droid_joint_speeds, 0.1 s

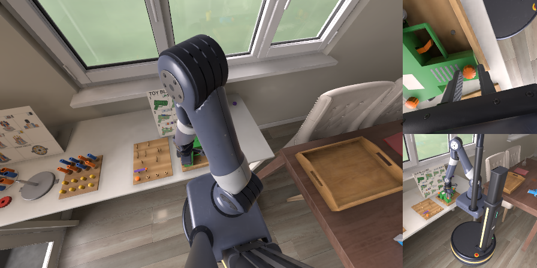R joints -33 36 125 0 18 131, 286 149 825, 1 1 -100, -99 14 0, 29. Torso joints 508. Base. Head -13 58. Camera 8 139 1519, 52 -12 -85, -23 -97 0

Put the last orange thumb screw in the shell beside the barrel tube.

[0.00, -0.14, 0.01, 0.00, 0.13, 0.00, 0.68, 0.001, 0.000, 0.000, 0.00, 0.00, 0.00]
